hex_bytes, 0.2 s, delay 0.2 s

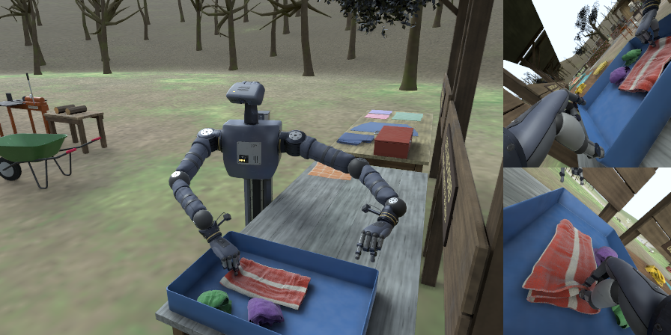R -81 775 1017, 14 98 -13, 72 -19 -66, 0, tips 15 38 125, 16 54 126, 6 44 66, -10 40 59, -21 39 53. L 370 675 950, -28 86 -43, 70 49 53, 62, tips 15 6 124, 15 -99 125, 6 -43 74, -10 -40 66, -22 -39 59. Base. Camera 1616, -1 34 94, 100 2 0

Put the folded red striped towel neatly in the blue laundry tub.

7F1800801800800800FE98008008008008008008008077F47FC80F7F27FB80C7F58008008008008008005B9800800800800800800800800800800800800800800800800800800
